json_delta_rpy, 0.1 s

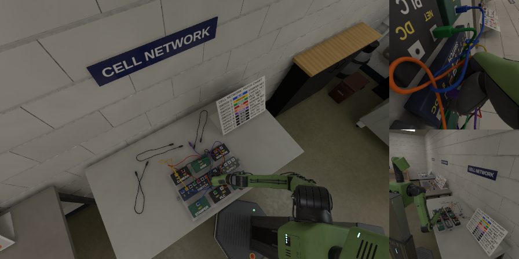R 409 -299 909, 44 -56 -70, 78 62 0, 10, tips 15 29 124, 15 64 125, 6 43 74, -10 40 66. Base. Camera 503 -42 2116, 5 -42 -91, -99 -17 2

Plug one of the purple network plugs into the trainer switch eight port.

{"arm": {"position": {"x": -0.8, "y": 0.5, "z": 1.2}}}
